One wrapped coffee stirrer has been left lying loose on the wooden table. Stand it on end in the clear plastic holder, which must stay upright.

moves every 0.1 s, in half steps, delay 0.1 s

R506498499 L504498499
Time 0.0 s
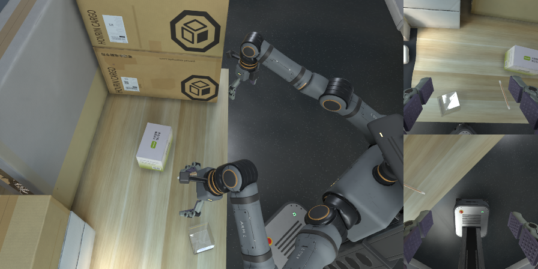C558 R547722440500600500574500567106e619686407 L493700326440579510499487599106e552697255

R506496499 L504496499
R506490499e498494502 L504488499e500490502
R506482499e500480500 L502478500e500480502
R506468499e500466498 L502466500e498472502
R507460497e500462500 L504458499e498462502
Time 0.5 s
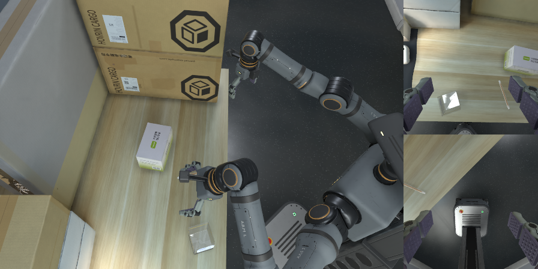C558 R547720440500600500574500567106e619685408 L493698326440579510499487599106e553695255

R506450499e497464504 L504448499e506444499
R506440499e493472507 L504440501e517422497
R506434499e492474509 L504432501e523410496
R506436499e493466507 L504434501e514420499
R506440499e497454504 L504436499e506432499
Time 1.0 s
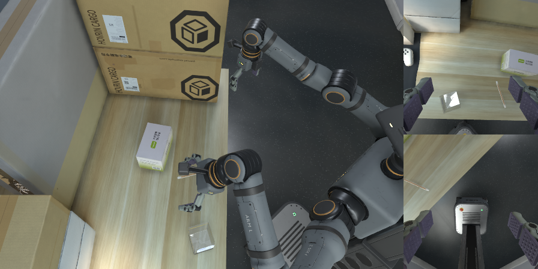C558 R547708440500600500574500567106e618678408 L493686326440579509498487599106e555682254

R505444497e500446500 L502442498e498446502
R505444497e500444498 L502444498e496450501
R505444497e500446500 L502444500e498448502
R506444499e500446500 L504442501e498446502
R506444499e500446500 L504442501e500444502
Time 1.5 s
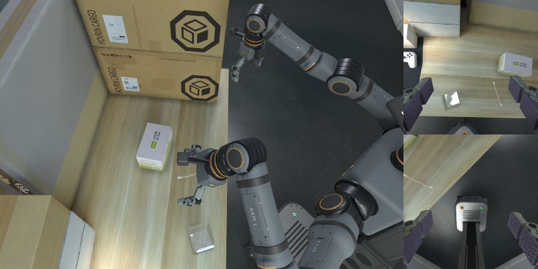C558 R547695440500600500574500567106e618666409 L493674326440579510499487599106e555668254

R506444499e500444500 L504442499e500444502
R506442499e500448500 L504442499e502442500
R507442497e500450500 L504442499e502440500
R507442497e498450502 L504440499e504440501
R506444499e500448500 L504440499e500442500
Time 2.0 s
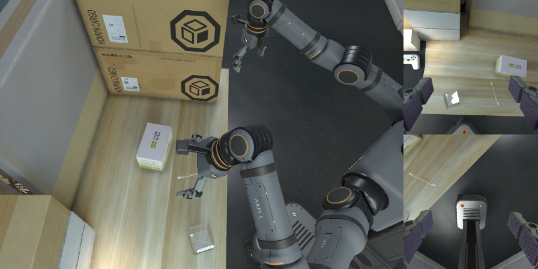C558 R547683440500600500574500567106e618654409 L493662326440579509498487599106e556656254

R506444499e500444500 L504442501e498446502
R506442499e500444500 L504442501e500444502
R506440499e500446500 L504440501e502440500
R507442497e500446500 L504440499e502442500
R507444497e500446500 L504442499e498446502
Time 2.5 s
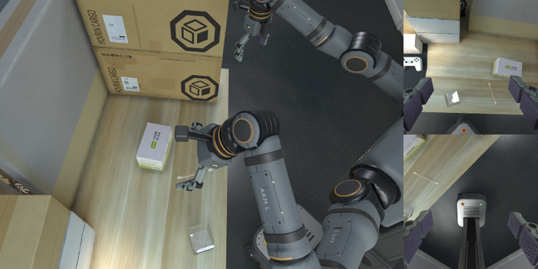C558 R547671440500600500574500567106e618642409 L493649326440579510498487599106e556643254

R507444497e500444500 L504444499e496450501
R506444499e500444500 L502444498e498448502
R506444499e500446500 L502444498e498446502
R506450499e502438498 L504446499e491458502
R509456498e508424491 L506454499e474482507
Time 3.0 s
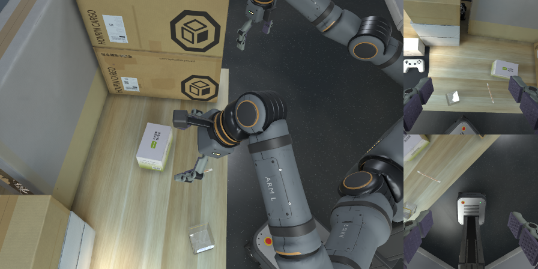C558 R547659440500600500574500567106e618629409 L493637326440579510498487599106e555632254

R509466498e505436493 L506466499e477490506
R507478497e503462496 L502478500e487490506
Re500492500 Le500488502
R506494499
hold
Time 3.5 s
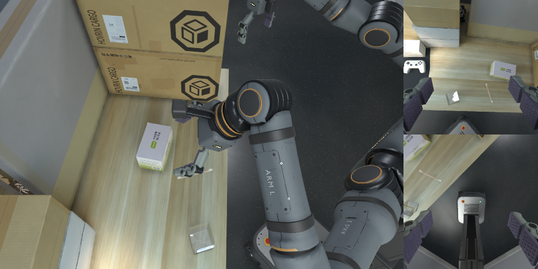C558 R547653440500600500574500567106e619618407 L493632326440579510499487599106e552628255

hold
hold
hold
L491508506502502502460
L474522518502506502460
L453542534503510505460
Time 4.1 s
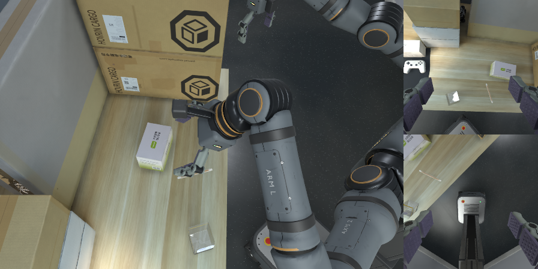C558 R547653440500600500574500567106e618618408 L493632326440579510499487599106e552629255

L439556545505510505460
L434572557507512505460e446584547
Re500498500 L434582561507510505460e467562533
Re500496498 L439590564507510507470e471568537
L445594563505510507500e469594545
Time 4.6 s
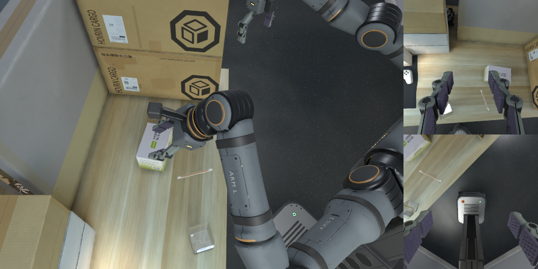C558 R546653440500600500574500567106e618619408 L479645336439577517507483598047e541644263

L454600561505508505500e471612558
L460606560505506505500e480620561
L467612559506504503500e493614560
L475614558504504503500e503614562
L483616556
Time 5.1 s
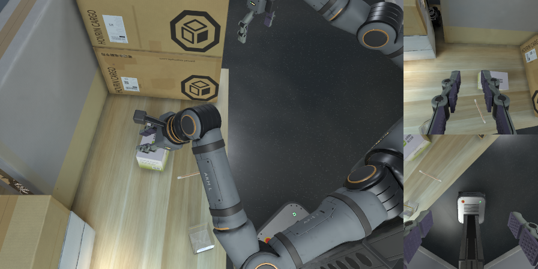C558 R547653440500600500574500567106e618619408 L468667349438575524513480597032e537665273

L492618551
L501620549
L509622549498500502500
L516622546
L522624543496500499500
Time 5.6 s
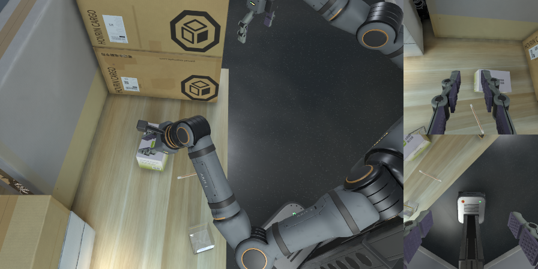C558 R547653440500600500574500567106e618619408 L465693361438574525514479597032e541688286

L529622540494500499500
L536622537494500499500
L542620536492500499500
L549616534492500499500
L555614533493502497500
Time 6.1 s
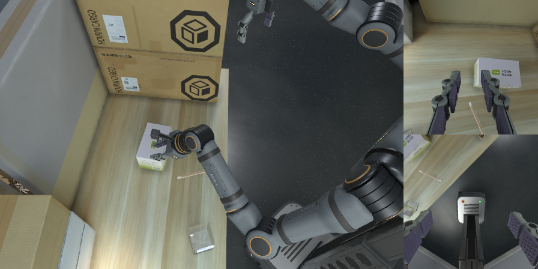C558 R547653440500600500574500567106e618619408 L470721370438576522514483598032e553706297

L561612532491502496500
L567610531491502496500
L574606530488502498500
L578604529488504498500
L582600530489504496500
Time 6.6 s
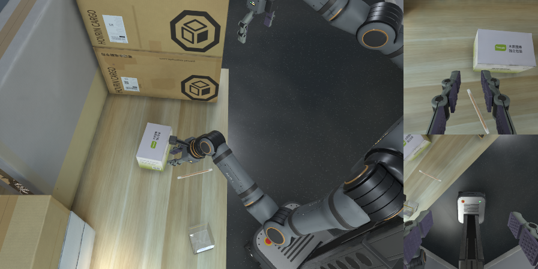C558 R547653440500600500574500567106e618619408 L483746377441579517514490598032e570717307

R509500498 L586598528489506496500
L588594529489506496500
L591592527489508496500
L590590529489508496500
L585584526491508496500
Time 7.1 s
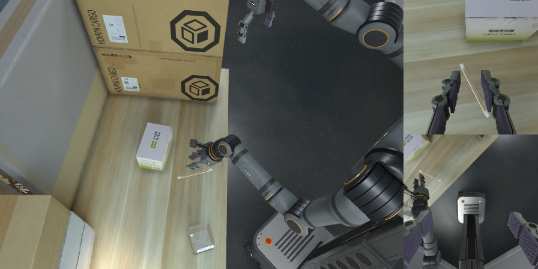C558 R547653440500600500574500567106e618618408 L501768383444582512518499598032e588722316

L573576522493508497500
L553564512
L534550504498504498500
L516528501
L508512500500502500500
